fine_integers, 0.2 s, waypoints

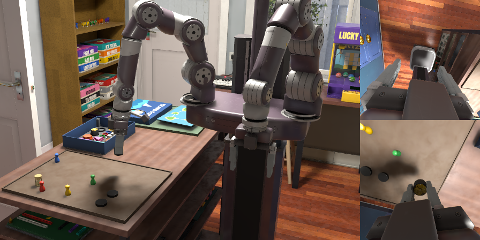R 255 -420 119, 5 -9 -99, -87 -49 0, 33. L 400 105 213, 0 0 -100, 0 -100 0, 94. Base. Camera 1451 322 738, -87 -36 -34, -39 92 2
25532,-41973,11860,26698,-15541,1381,3276,40030,10456,21320,-31415,1,41,9400,0,0,0

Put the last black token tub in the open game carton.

21102,-45925,11954,26012,-16534,1210,2691,40044,10442,21318,-31413,1,19,9400,3,-5,2
